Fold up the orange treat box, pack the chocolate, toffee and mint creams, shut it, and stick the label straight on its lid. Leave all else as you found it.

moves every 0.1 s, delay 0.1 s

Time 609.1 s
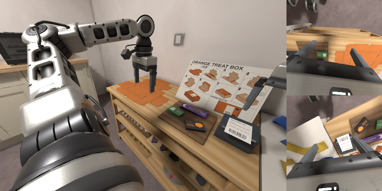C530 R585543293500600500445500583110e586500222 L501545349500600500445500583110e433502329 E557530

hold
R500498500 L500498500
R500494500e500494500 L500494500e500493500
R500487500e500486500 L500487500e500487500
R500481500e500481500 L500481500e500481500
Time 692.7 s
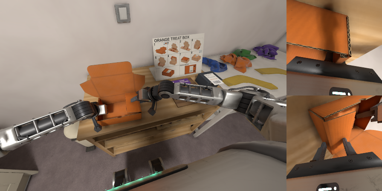C550 R490610333441576529419449471052e593566299 L438626325490587548402500479009e390563252 E485550

R498507499503504481500
R498509499503504481500
R499511500503504481500
R501512500504504483500
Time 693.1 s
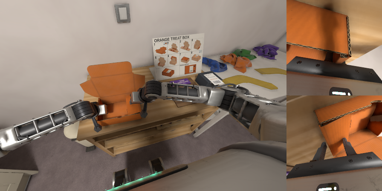C550 R490614332470588537406478475052e578569306 L438626325490587548402500479009e390563252 E485550

R503513501505503485500
R506514501506503488500
R509514502508503491500
R508512502506502494500
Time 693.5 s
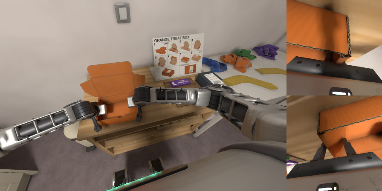C550 R492618333486588545403496478052e572570307 L438626325490587548402500479009e390563252 E485550

R504507502503501497500
hold
hold
R501503501499500500460
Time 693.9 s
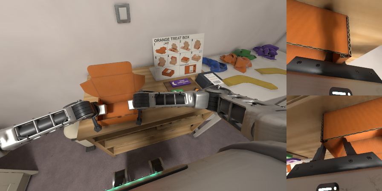C550 R493620333490586550402500479053e571571307 L438626325490587548402500479009e390563252 E485550

R501503502499500500460
R502504502500500500460
R504503503500500499476
hold
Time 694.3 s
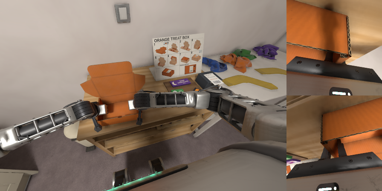C550 R493620333488586549402498479018e572572306 L439626325490587549402500479009e390564252 E485550

R502504502 L498514500501500500500
hold
hold
hold
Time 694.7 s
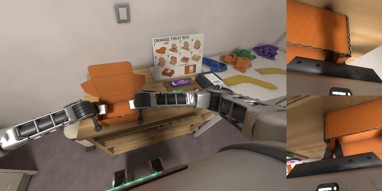C550 R494620333490586549402500479009e572571307 L438626325490587548402500479009e390564253 E485550

hold
R498506501500500500508e499498501 L498510500501500500517
R498508501 L498505499
R498511501 L499497498
R499514501499500500508 L500487496
